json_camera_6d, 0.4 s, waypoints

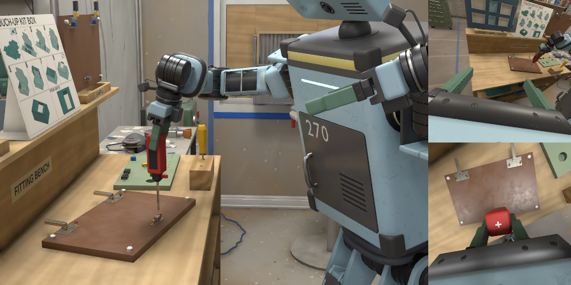R -153 2 1482, -24 91 33, 32 -25 91, 43. L 170 -63 824, -82 28 50, 46 -21 86, 110. Base. Camera 600, 0 -97 -24
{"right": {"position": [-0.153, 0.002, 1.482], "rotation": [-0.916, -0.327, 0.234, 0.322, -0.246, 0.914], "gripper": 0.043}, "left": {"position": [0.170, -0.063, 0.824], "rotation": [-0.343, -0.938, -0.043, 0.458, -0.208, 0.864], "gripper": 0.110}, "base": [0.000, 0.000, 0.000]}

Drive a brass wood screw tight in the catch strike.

{"right": {"position": [-0.149, 0.003, 1.479], "rotation": [-0.915, -0.328, 0.234, 0.321, -0.246, 0.915], "gripper": 0.033}, "left": {"position": [0.170, -0.063, 0.824], "rotation": [-0.343, -0.938, -0.044, 0.458, -0.208, 0.864], "gripper": 0.110}, "base": [0.000, 0.000, 0.000]}
